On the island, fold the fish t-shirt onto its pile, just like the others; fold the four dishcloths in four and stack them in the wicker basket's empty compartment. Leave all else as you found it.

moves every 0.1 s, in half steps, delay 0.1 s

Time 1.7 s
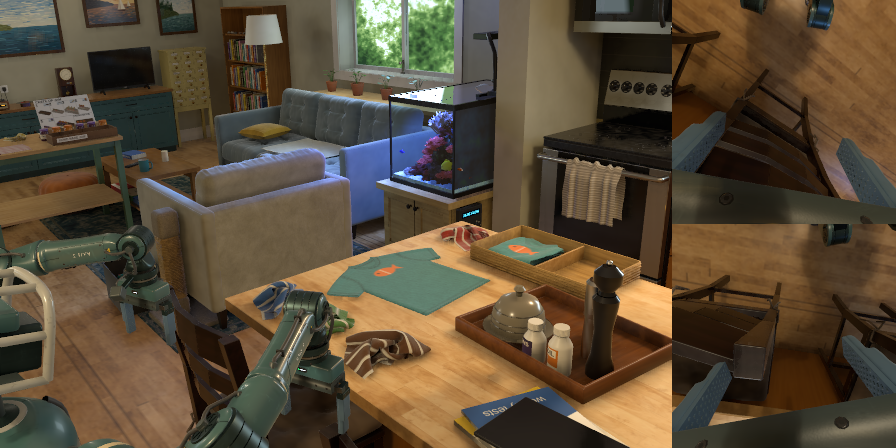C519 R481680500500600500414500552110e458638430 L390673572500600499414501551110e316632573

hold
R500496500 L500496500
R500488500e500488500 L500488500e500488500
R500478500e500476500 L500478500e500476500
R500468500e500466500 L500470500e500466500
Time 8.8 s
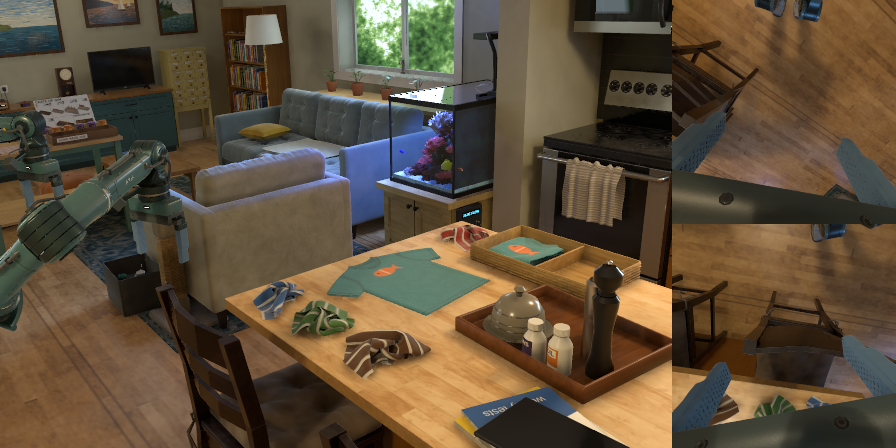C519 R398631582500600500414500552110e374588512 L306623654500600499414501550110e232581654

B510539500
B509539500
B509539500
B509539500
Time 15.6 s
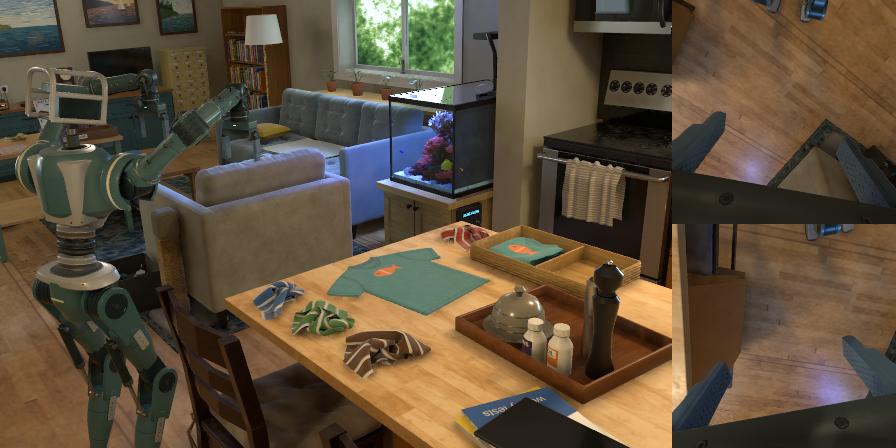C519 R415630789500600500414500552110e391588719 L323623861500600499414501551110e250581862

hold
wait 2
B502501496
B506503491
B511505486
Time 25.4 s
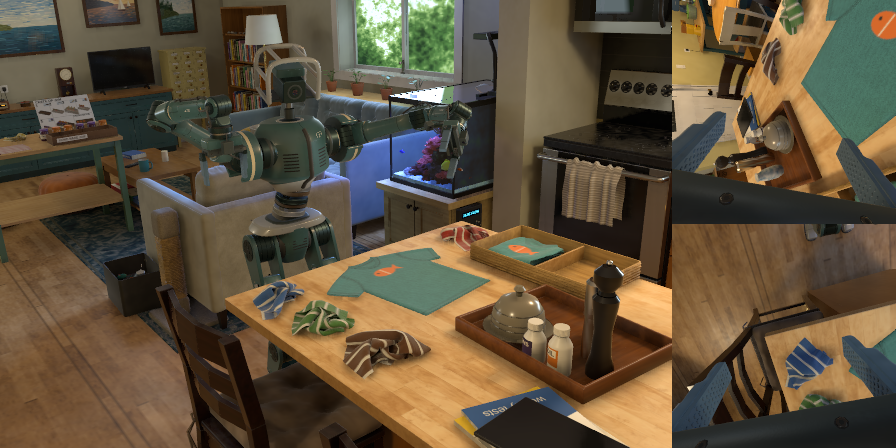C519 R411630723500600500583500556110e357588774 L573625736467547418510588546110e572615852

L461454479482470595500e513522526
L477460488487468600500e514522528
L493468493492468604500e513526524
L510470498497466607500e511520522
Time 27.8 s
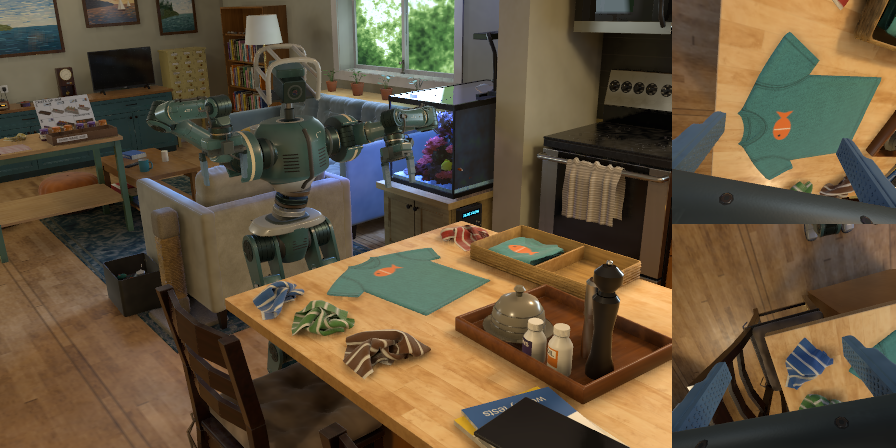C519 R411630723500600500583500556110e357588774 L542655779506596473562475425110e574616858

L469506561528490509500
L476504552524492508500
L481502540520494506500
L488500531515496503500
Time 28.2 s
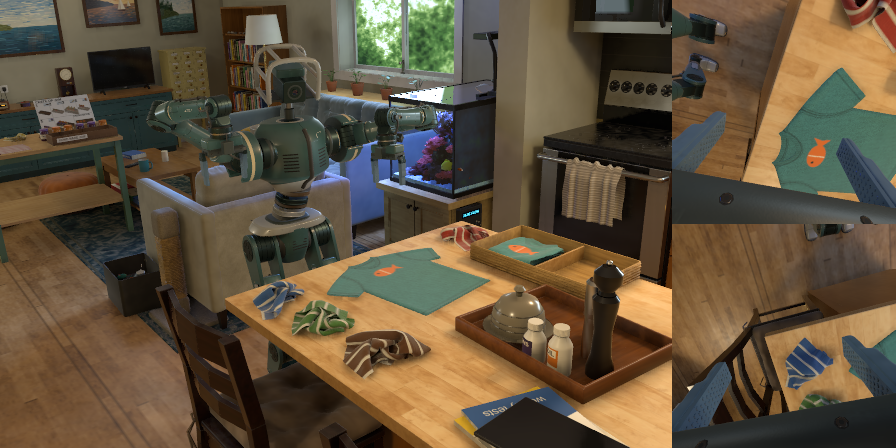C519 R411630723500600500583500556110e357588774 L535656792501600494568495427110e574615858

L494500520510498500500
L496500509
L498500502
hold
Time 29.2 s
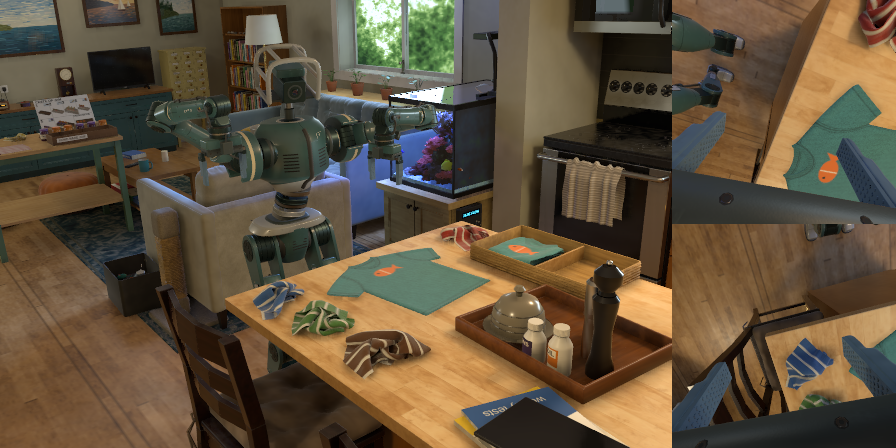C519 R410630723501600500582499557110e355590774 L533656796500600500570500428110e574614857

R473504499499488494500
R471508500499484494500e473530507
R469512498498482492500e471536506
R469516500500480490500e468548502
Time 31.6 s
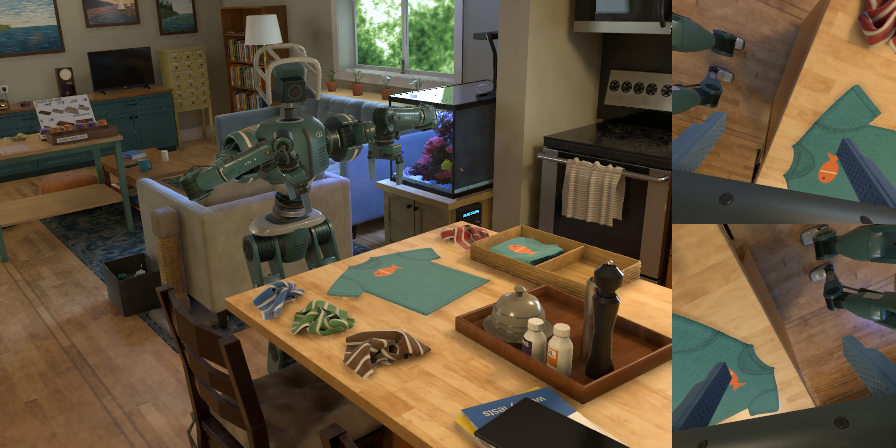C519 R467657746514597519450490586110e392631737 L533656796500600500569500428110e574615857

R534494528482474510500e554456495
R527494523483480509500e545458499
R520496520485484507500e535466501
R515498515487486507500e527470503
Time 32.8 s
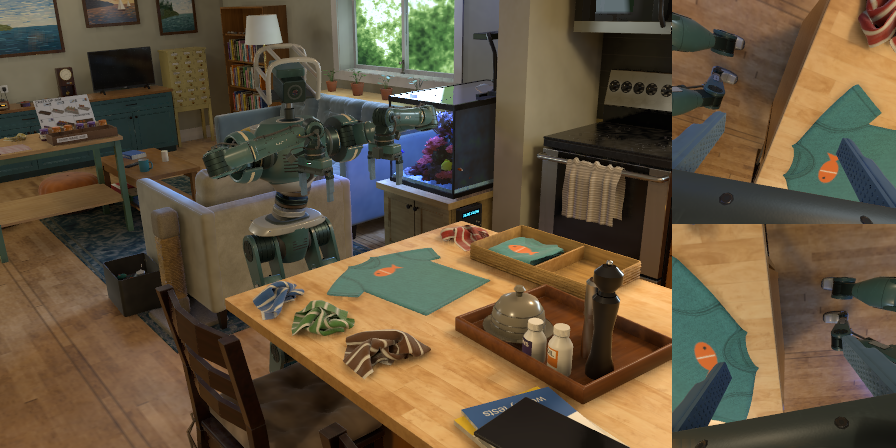C519 R476656754500600499430500571110e406619736 L534656796500600499570499428110e574615856

B528493503
B525494503
B513497502
R497496507 L497498507500500500500
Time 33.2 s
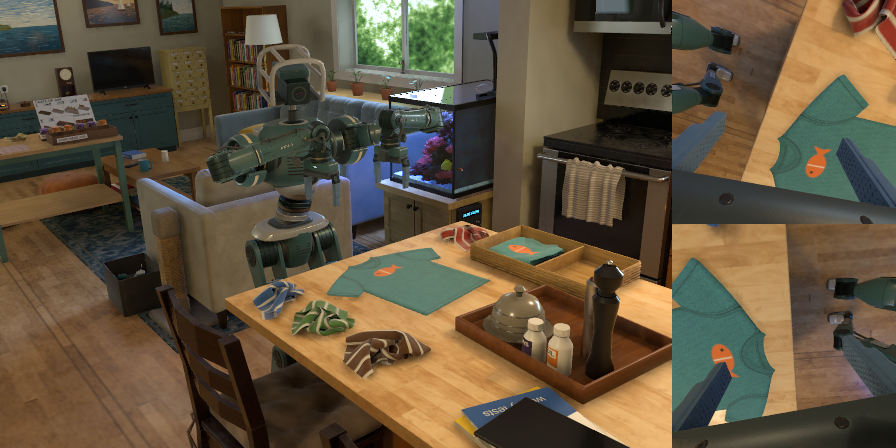C519 R481657743500600500429500571110e410619726 L538656785500600500570500429110e578615848

B499500500
B501500500
B503499500
B504499500
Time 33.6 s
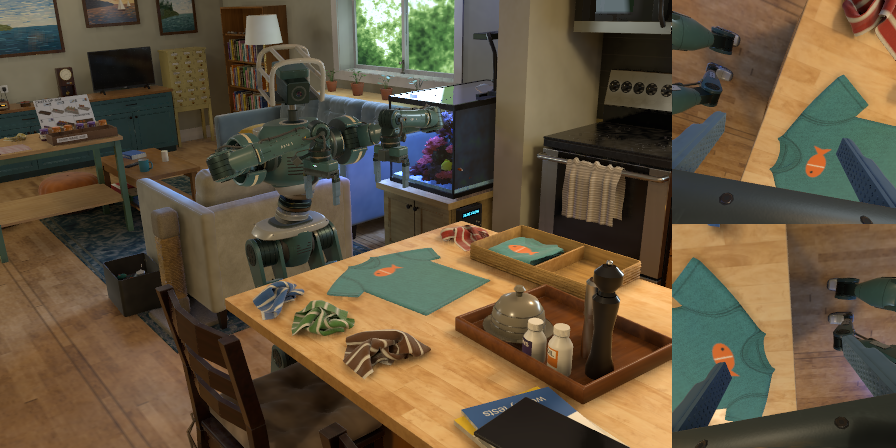C519 R481656743500600500429500571110e410619726 L538656786500600500570500429110e578615848

B505499500
B506499501
B507498501
B507498501
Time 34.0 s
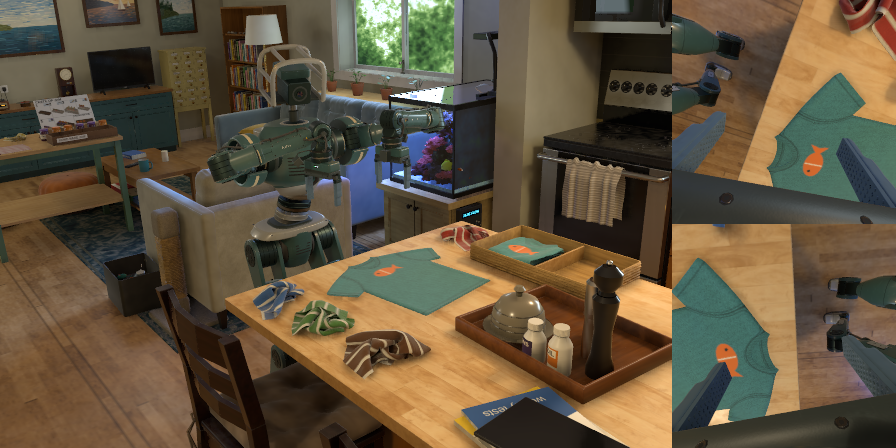C519 R482656741500600500429500571110e412619723 L539656784500600500570500429110e579615845

B508498501
B508498501
B508498501
B509498501
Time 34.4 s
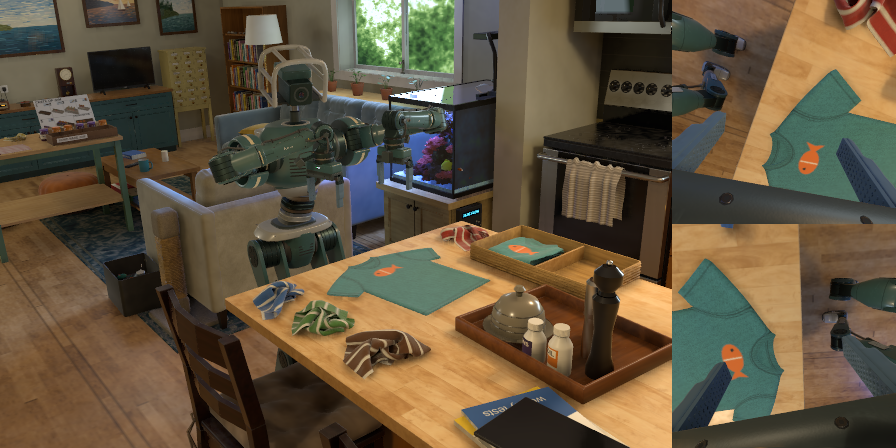C519 R484656738500600500429500570110e413619720 L541656781500600500571500429110e580615842

B510498501
B510498501
B510498501
B510497501
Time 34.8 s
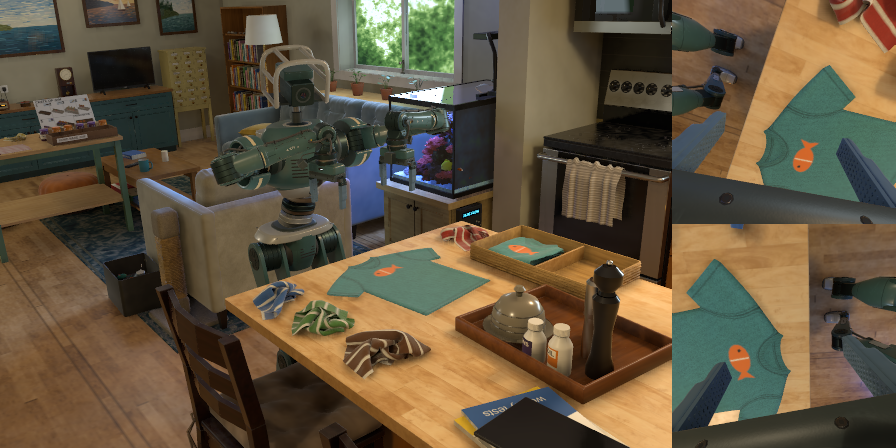C519 R486656734500600500429500570110e415619715 L543656777500600500571500429110e582615839

B510497501
B510498501
B510498501
B510498501
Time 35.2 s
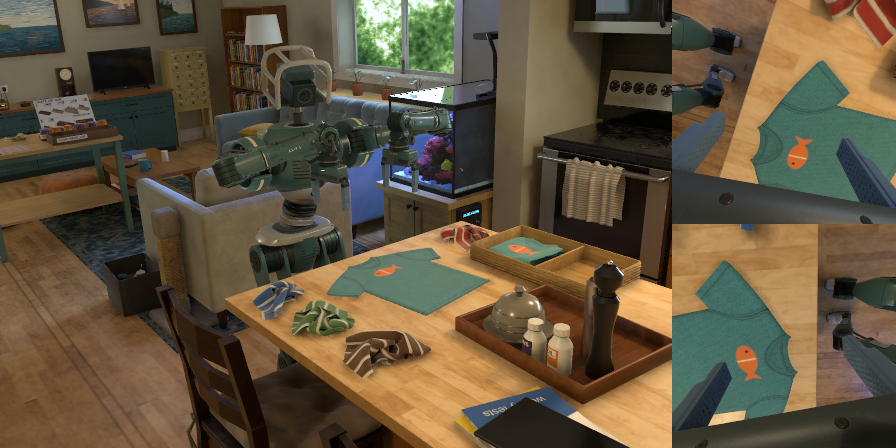C519 R488656730500600500429500570110e417619711 L545656773500600500571500430110e583615835

B510498501
B510498501
B509497501
B508497501
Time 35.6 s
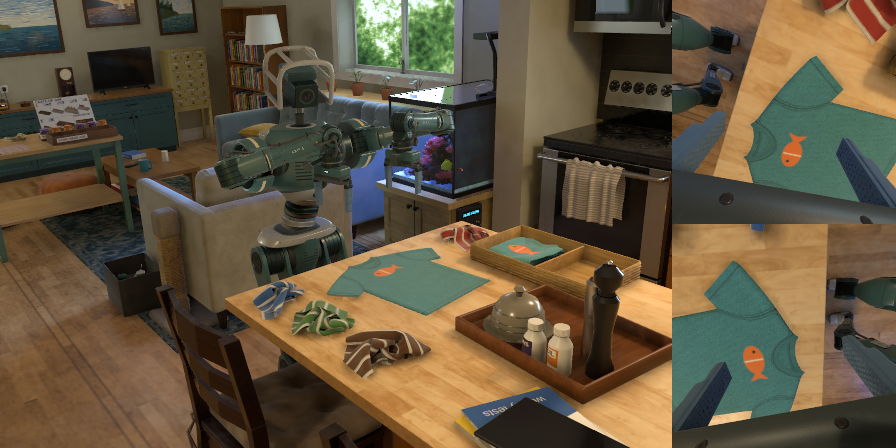C519 R490656726500600500428500570110e419619707 L546656769500600500571500430110e585615831

B508498501
B508499501
B507499500
B506498500
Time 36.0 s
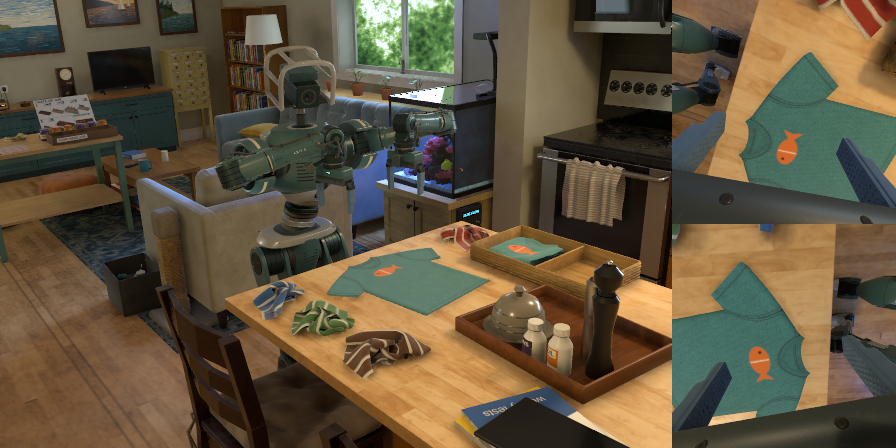C519 R492656722500600500428500570110e421619703 L548656766500600500571500430110e586615828

B505498501
B504499501
B504500500
hold
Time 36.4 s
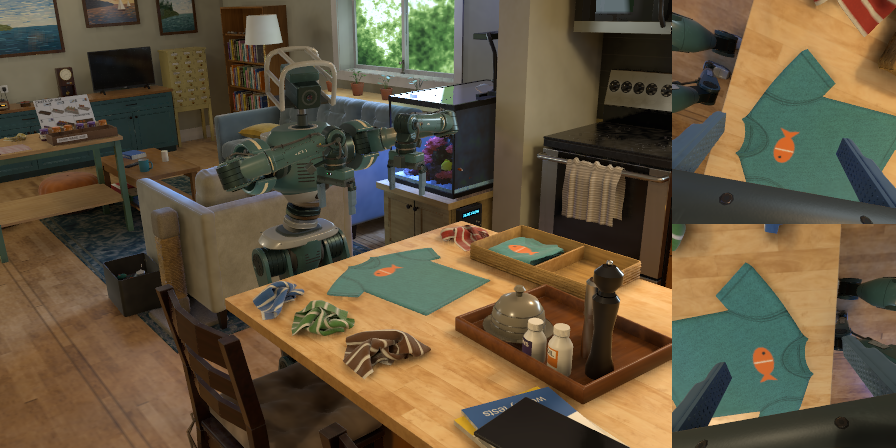C519 R492656721500600500428500570110e422619701 L549656764500600500571500430110e587615826

B502499500
hold
hold
hold
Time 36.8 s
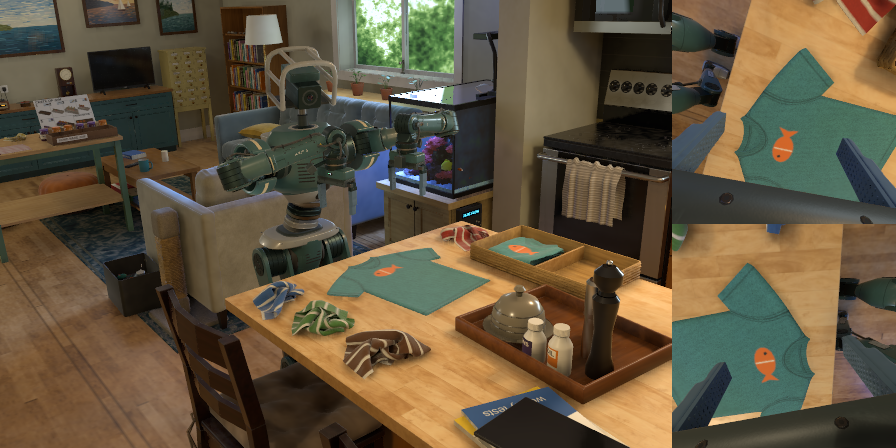C519 R492656720500600500428500570110e422619701 L549656763500600500571500430110e587615826

hold
hold
hold
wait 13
R502530498500500500460 L498530500500500500460
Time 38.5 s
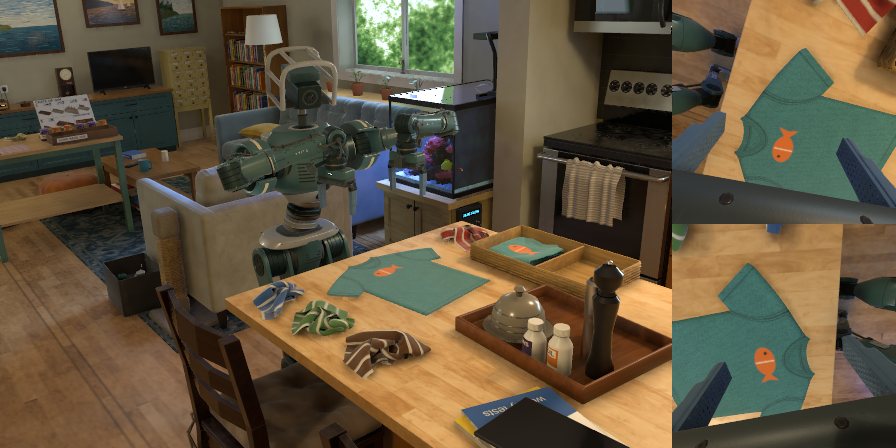C519 R493656720500600500428500570110e422619701 L549656763500600500571500430110e587615826

R503558493500502500460 L496558499500502500460
R504570491500502500460 L496570499500502500460
R505570493500502500460 L494568499500500500460
R503568495500502500460 L494568499500500500460
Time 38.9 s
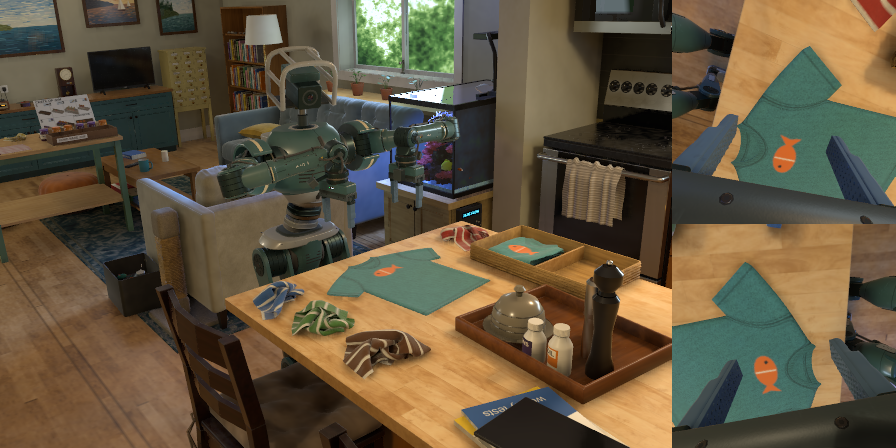C519 R493670719500600500429500570078e421626700 L548670763500600500571500430079e589622825

R503566493500500500460 L494568499500502500460
R505568493500500500500e498526498 L494566499500502502468e504526499
R505570493500502500500 L494568501e502524498
R505566493 L494568501
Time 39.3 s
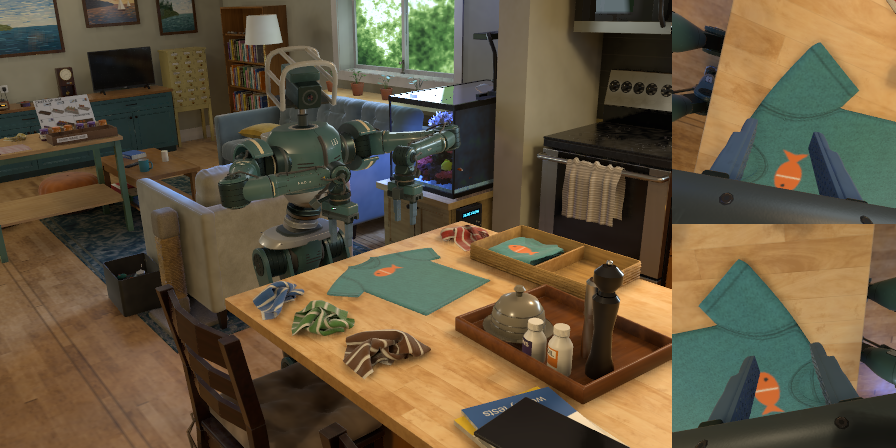C519 R494686717500600500430500571042e421632699 L547685763500600500570500429043e589628824

R503566493 L494566499498502500500
R503568493500502500500 L494568499
R505568493 L496568499
R505568495500502500500 L496568499
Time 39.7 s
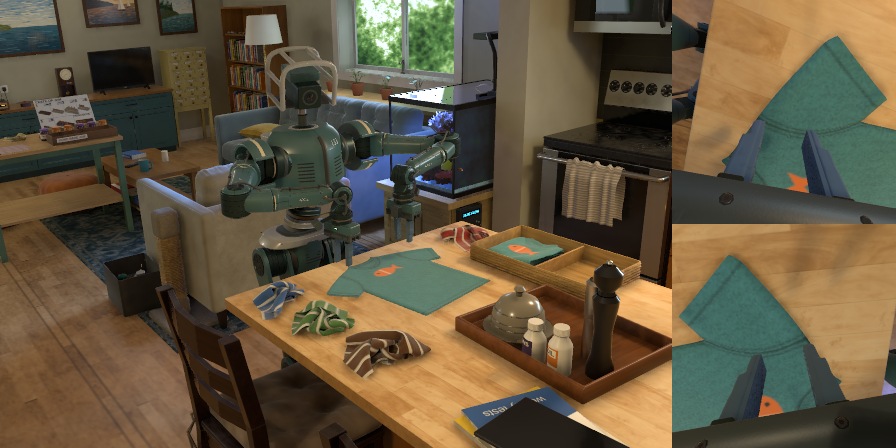C519 R495701716500600500430500572038e422640700 L545701763500600500570500428038e589636823

R503562495 L494562499500502500500
R501538496 L496536499
L500512500
R500500500 L500500500
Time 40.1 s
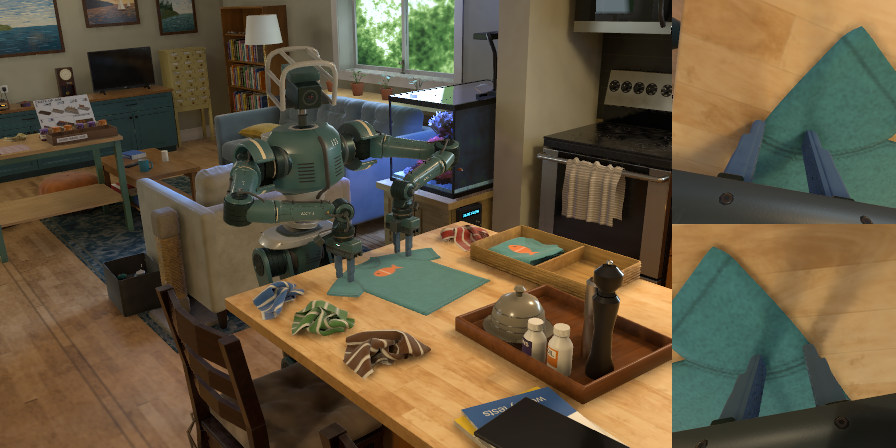C519 R495709715500600500431500572038e423644700 L545709763500600500569500427038e588640822

hold
L500500500
R500504500 L500504500
R500506500 L500508500
hold
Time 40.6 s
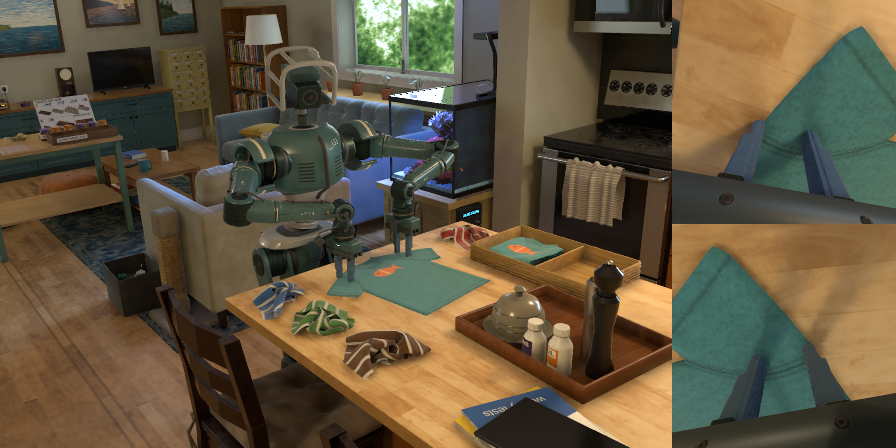C519 R495710715500600500431500572038e423644700 L545710763500600500569500428038e588640822

hold
hold
R500504500 L500508500
L500510500e500498498
hold
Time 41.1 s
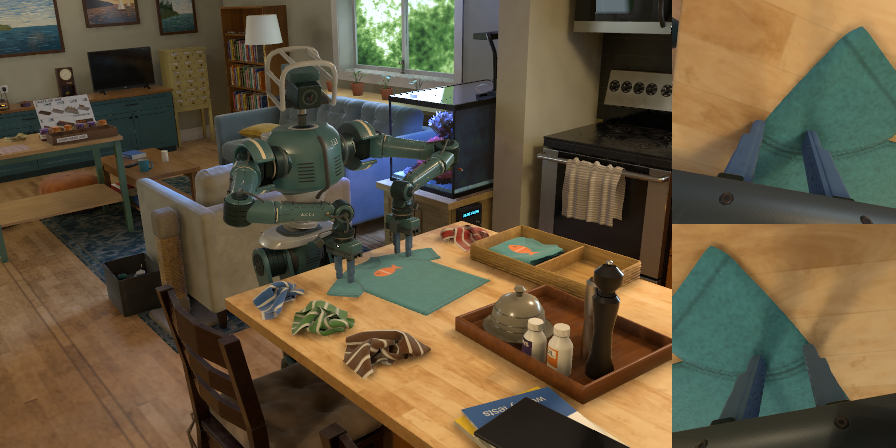C519 R495710715500600500431500572038e423644700 L545710763500600500569500428038e588640822

hold
hold
R502504498500500500497 L500508500500500500497
hold
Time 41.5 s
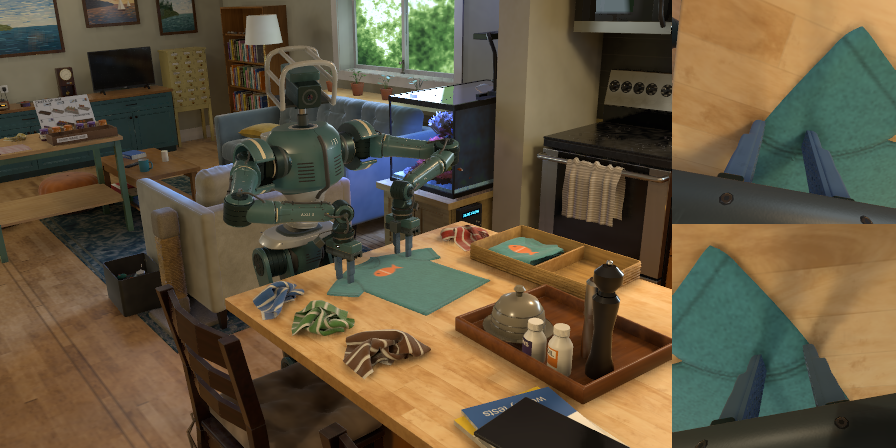C519 R495710715500600500431500572038e423644700 L545710763500600499569499428036e588639822

L500506502502500502497
R500504500500500500497
L500508500500500500497
R498504500500500500497
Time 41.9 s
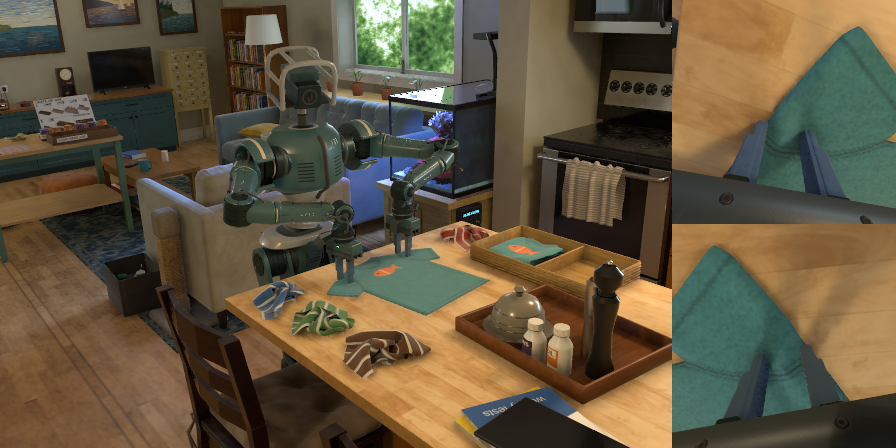C519 R495710715500600499431501572033e423644700 L545710763500600499569499428030e588639822

L500506502502500502497
R500504500502500502497 L500506502502500502500
L500508502502500500497
R500504500500500500497
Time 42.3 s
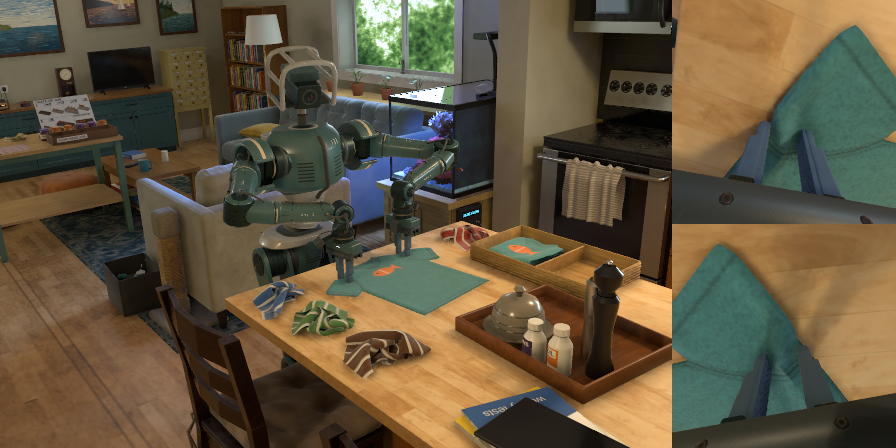C519 R495710715500600500431500572027e423644700 L545710763500600499569499428025e588639821

L498506502500500502497
R500504500500500500497
L500508502502500500497
R500504498500500500497
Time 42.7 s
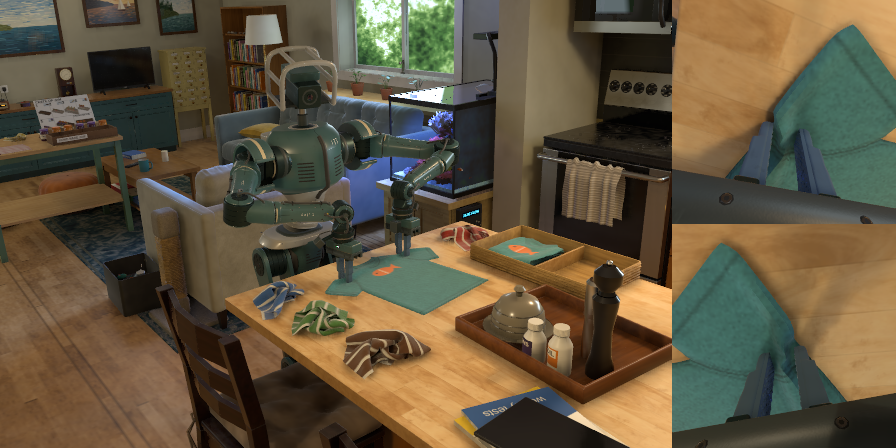C519 R495710715500600500431501572022e422644700 L545710763500600499569499428020e588639822

L500506502502500502497
R498504500500502502497
L498508502500500500497
R500504500500500500497
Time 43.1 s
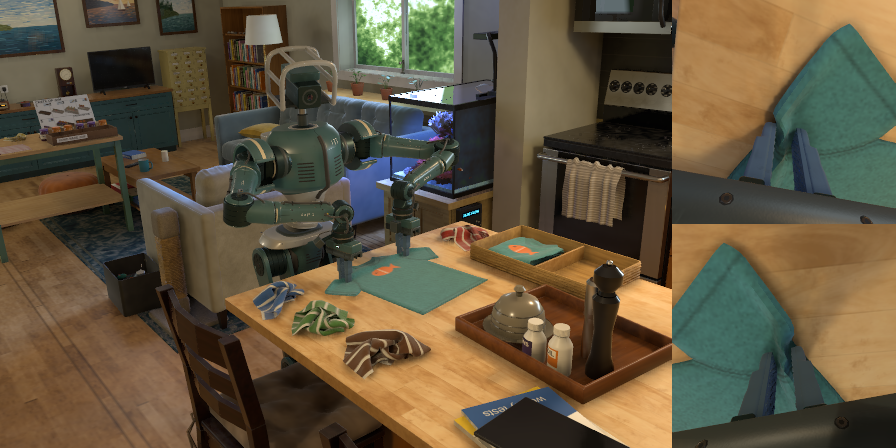C519 R495710715500600500431500572016e422644700 L545710763500600499569499428015e588639822

L499506504502500502497
R500504500500500502497
L500508502502500502497
R500504500500500500497
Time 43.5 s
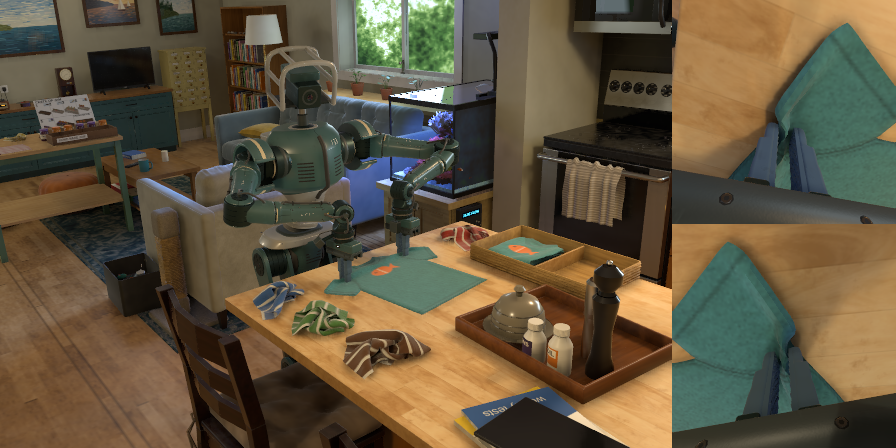C519 R495710715500600499431500572011e423644700 L545710763500600499569499427010e588639822

L500508502502500500497
R498504500502500500497
L501508504502500502497
R500502498500500502497 L501504504
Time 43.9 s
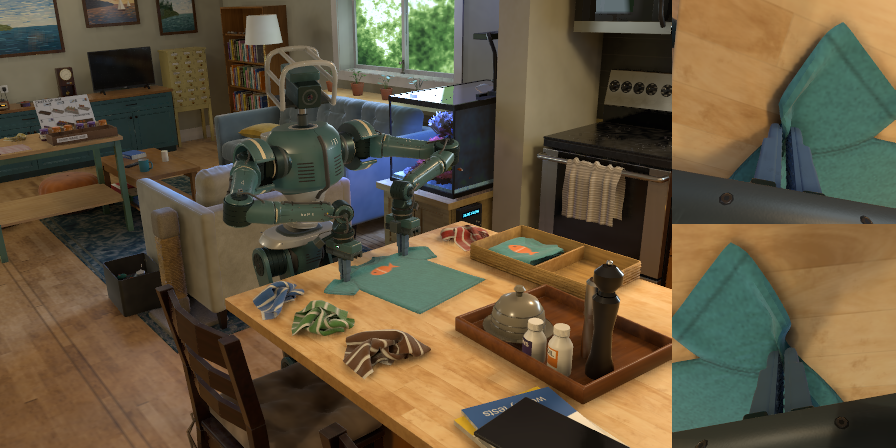C519 R495710715501600500431501572004e422644700 L545710763500600500569500427004e588639822

R500486498e502486498 L501490504
R500470500e497478496 L500474502
R498460500 L500462500500500500497
R496458503 L498456502
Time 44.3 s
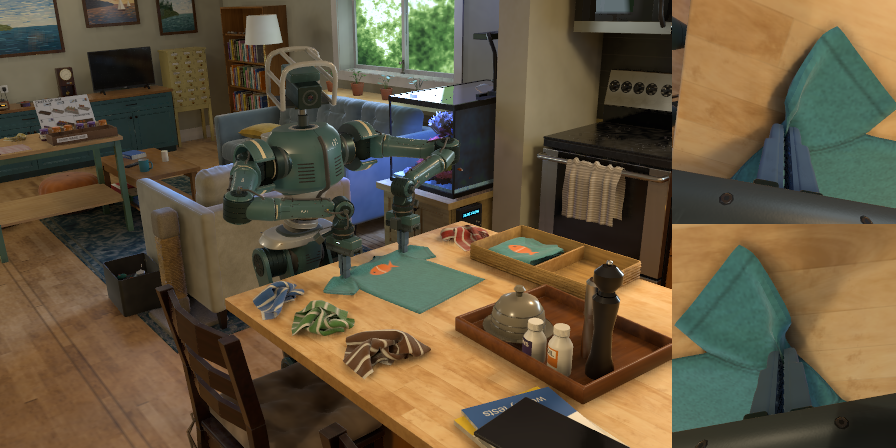C519 R495705715500600500431500572003e422641700 L545705763500600500569500427004e589637822

R492454510500502498500 L497452507500502498500
R485446519497504496500 L494446509497504496500
R482444524495506497500 L491446514497504496500e502466508
R482444524496506499500 L491444516497504496500
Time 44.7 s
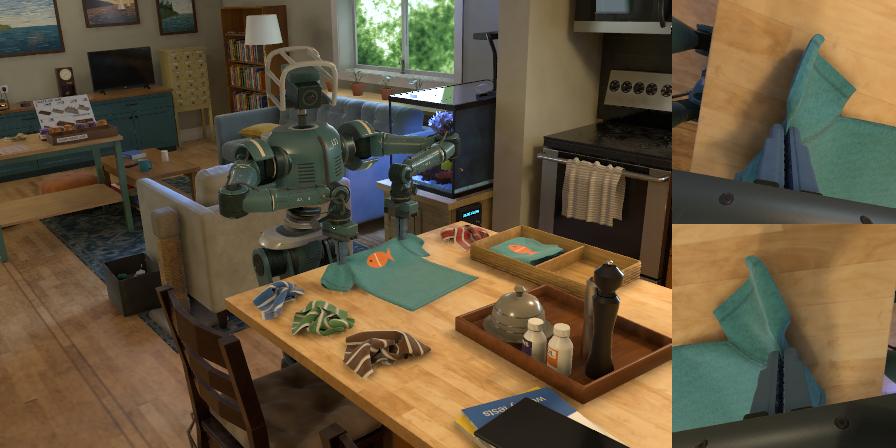C519 R492693719502600498433503574003e419636699 L543693765501600498567498426004e589631824

R482446524498504498500 L493444514497506496500
R482450522498504498500 L492450512497506496500
R488468513 L495470507
hold
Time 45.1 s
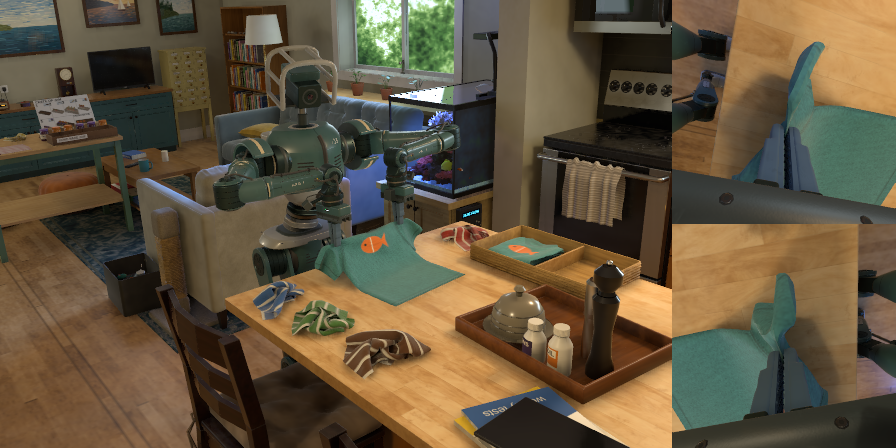C519 R489683723503600496435505576003e417631699 L542683768504600496564495424004e589626825

L502500500
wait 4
L500500500
hold
hold
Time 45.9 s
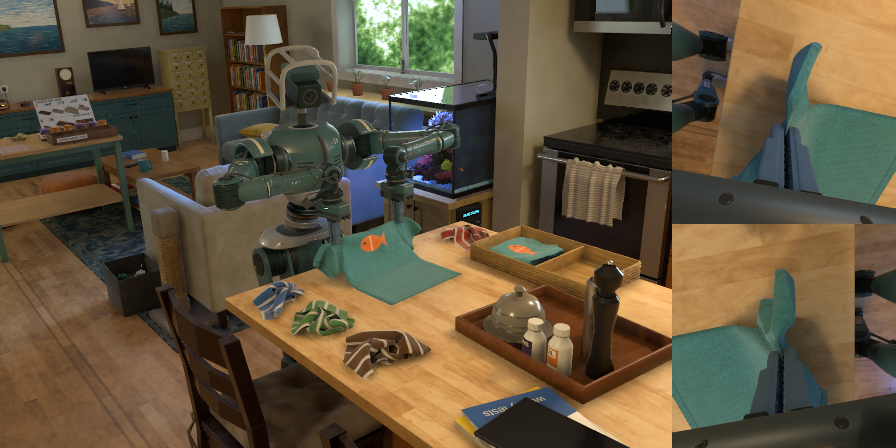C519 R489683723503600496435505576003e417631699 L542683768503600496564495424004e589626826

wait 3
R493470507497502496500 L497470505498502498500
R489442516495504495500 L494442509495504497500
R485432519495504497500 L491432514495504495500
R485432519495504497500 L493432514495502495500
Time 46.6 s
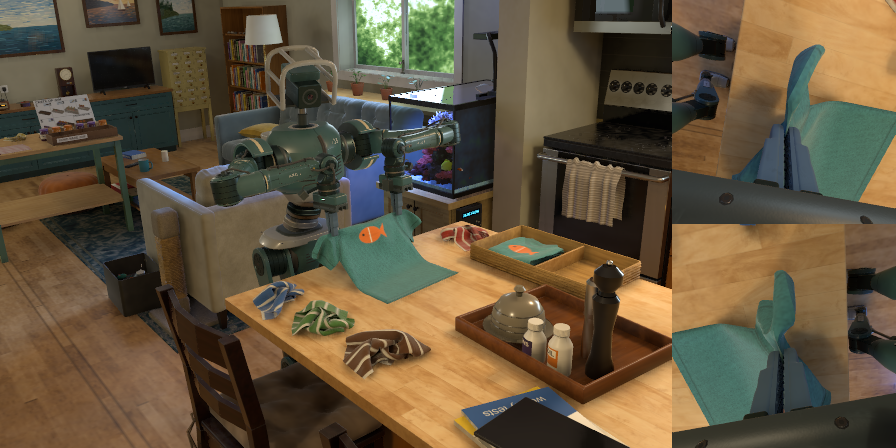C519 R487673726506600493437509577003e416627700 L540673769506600493563491422004e589622827

R485432519495504497500e493458505 L494434511495502497500
R485434519495504497500 L492434512495504497500e492462510
R485434519495504497500 L493434514495504497500e492462512
R485432519495504497500 L492432512495504495500e491464508
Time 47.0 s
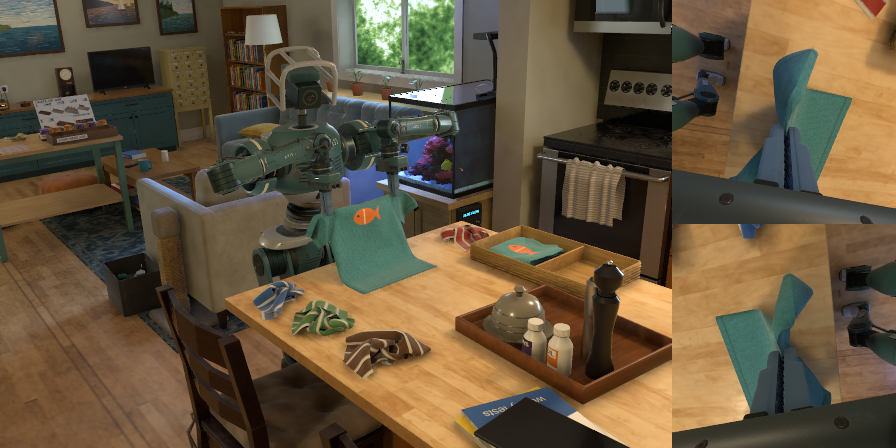C519 R484658730508599489440514579003e415618701 L539658772508599489560486422004e588614829

R485432519495504497500 L492432512497504494500e491464506
R485434517495502497500e493452514 L492434512497504496500
R490446512495502497500e489450516 L495446507495502497500
R495456507e493464514 L497456505
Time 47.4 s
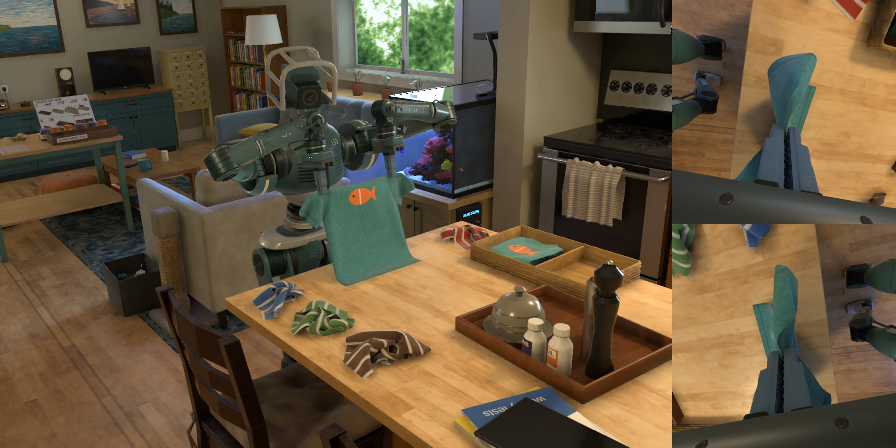C519 R481644733511598485442518579003e413608704 L537643774510598485558482421004e586606831

R497460505498500498500e496474511 L497460505498500498500
R498460502e494470513 L498460502497500496500
R497460505495500497500e489464516 L499460504497500496500
R497458505e493468516 L497458505498500498500
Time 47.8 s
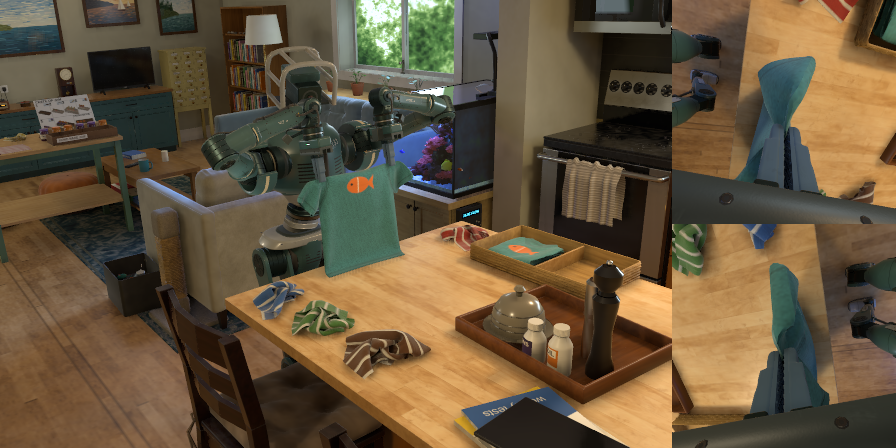C519 R481635734512598483442521579003e412601707 L537634775512598483558479421004e584602831

R496458503498500498500e496476513 L497458505497500496500e490470510
R496460503498500498500e493472516 L498460502497500496500e485464517
R497460505495500497500e490466520 L498460502497500496500e487470515
R497460505495500497500e491470518 L497460505496500499500e487472515
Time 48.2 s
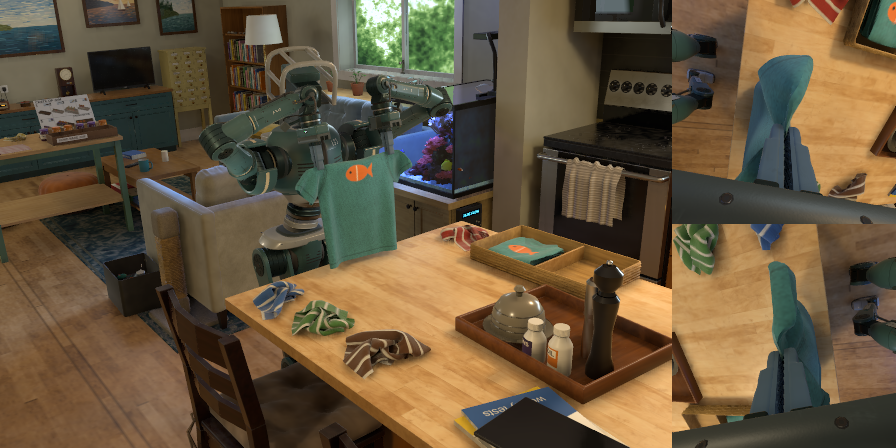C519 R480626735514597481443524578003e410595711 L536625776514597481557477421004e581596833

R497460505e492472520 L497460505496500499500e483468518
R496462503498500498500e490470522 L498462502497500496500e484474513
R498476502e491480516 L498476502
hold
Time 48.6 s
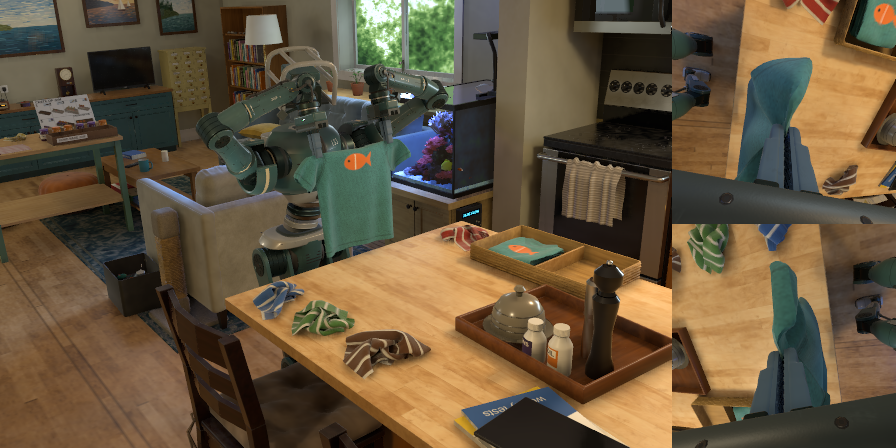C519 R480618736515597479443526578003e408589715 L535618777515597479557474422003e578590836

L502500500
hold
hold
hold
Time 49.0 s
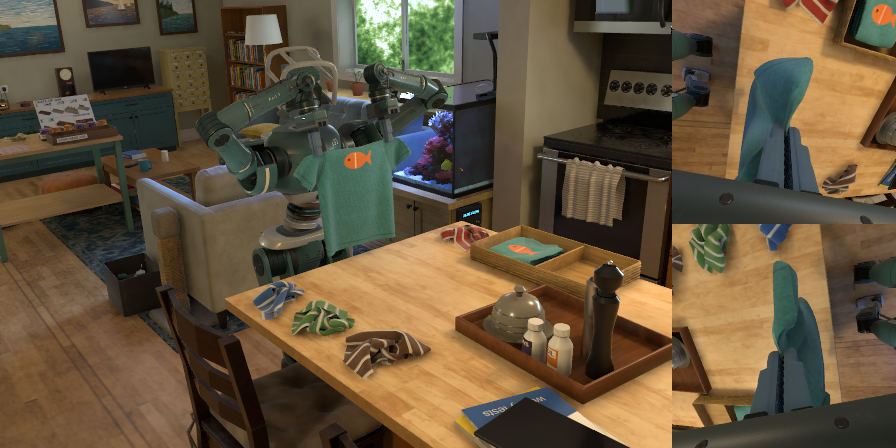C519 R480618736515597479443526578003e408589715 L535618777515597479557474422003e578590836

hold
hold
hold
hold
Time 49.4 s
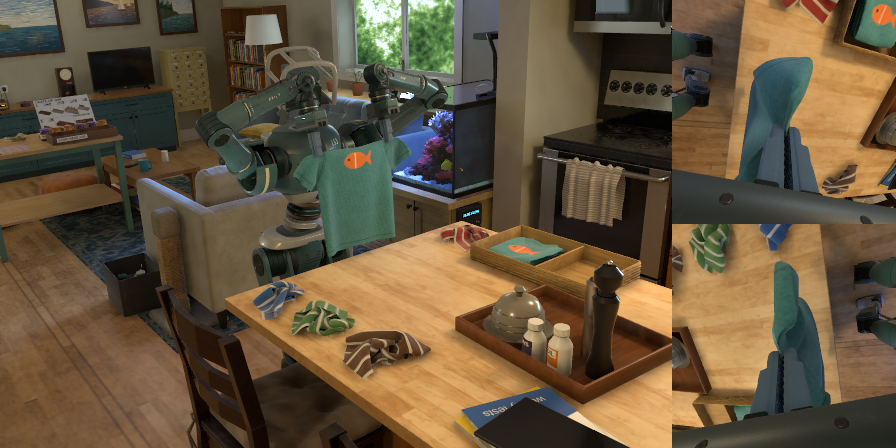C519 R480618736515597479443526578003e408589715 L535618777515597479557474422003e578590836

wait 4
R500526500 L500526500
R500552498 L500552500500500502500
R501562496502500502500 L502562498502500502500
R503560495 L503560495502500502500
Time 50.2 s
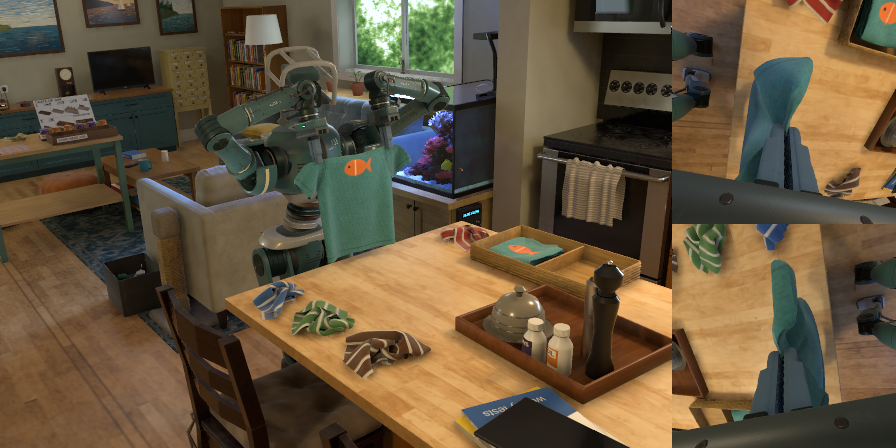C519 R480627736515597480443525578003e408593713 L536627777515597480557475422004e580594836

R515554481502500502500 L515554481502500502500
R528546464 L528546464e510522490
R534542455502500502500e514520487 L534542455502500502500e509520486
R533542453502500502500e516518487 L533542453502500502500e509524482
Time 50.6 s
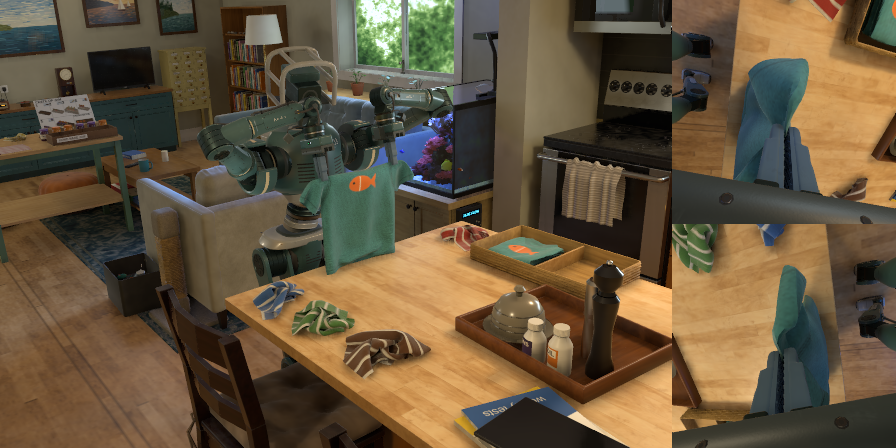C519 R485638729513597482442522579003e410598709 L541638770513597482557478421004e583600833

R534542455502500502500 L532542453500500502500e508524480
R534542455 L532544455500500502500
R532544455500500502500 L532546457502500502500
R530548457502500502500 L531548459
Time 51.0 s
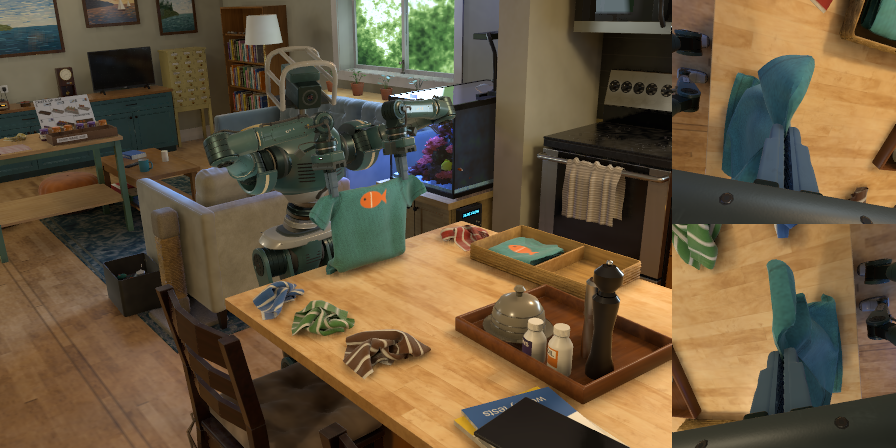C519 R492648719512598483442520579003e414603706 L548648760512598484558480421004e585605828

R531550459502500502500 L528550458502500502500
R531548459502500502500 L528548458502500502500
R531550459502502502500 L531550459502500502500
R531550459502502502500e523520493 L531550459502500502500
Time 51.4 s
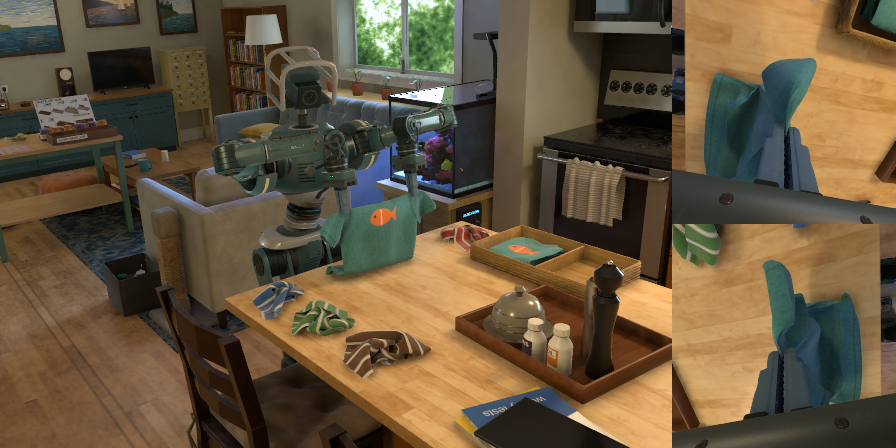C519 R499659710510598486442517579003e420609703 L555659751510599486558483421004e585611823

R531550459502500502500e526518495 L530550457502500502500e499522476
R533548459502500502500 L530550457502500502500e497518474
R531548459502500502500 L529550460502500502500
R530550457502500502500 L529550460502500502500
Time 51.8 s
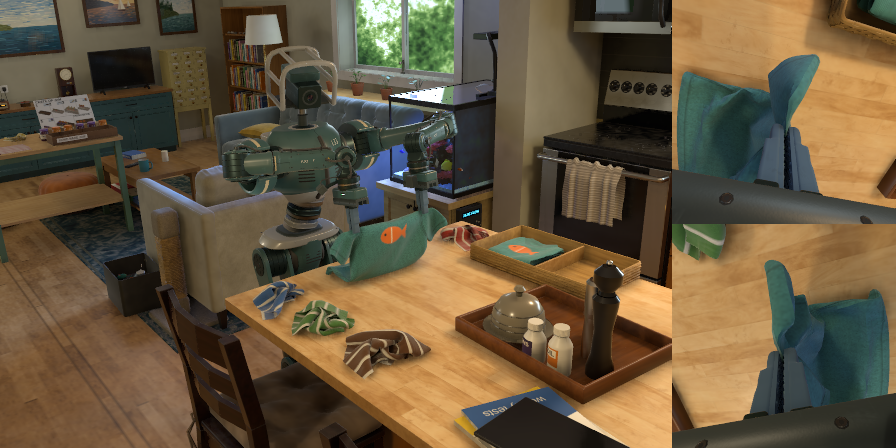C519 R506671701508599488441515580003e426614702 L561670741509599488559486420004e585616817

R530550457502500502500 L531550459502500502500
R531550459502500502500 L530550457500500502500
R531550459502500500500 L529550460502500502500
R531550459502500502500 L529550460502500502500
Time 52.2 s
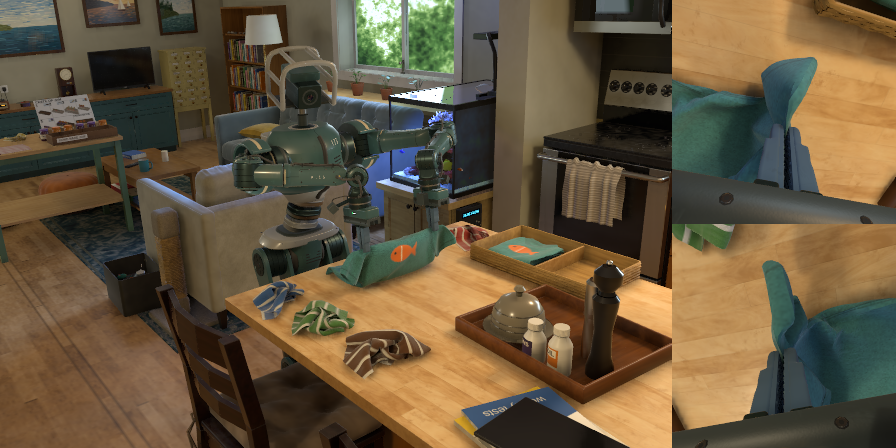C519 R512682691507599490441512580003e434621701 L568681732507599491559488420004e583623809

R531548459502500502500 L528550458502500502500
R531550459502500502500 L530552457502500502500
R531550459502500502500 L529552460502500502500
R531550459504502501500 L529550460502500502500
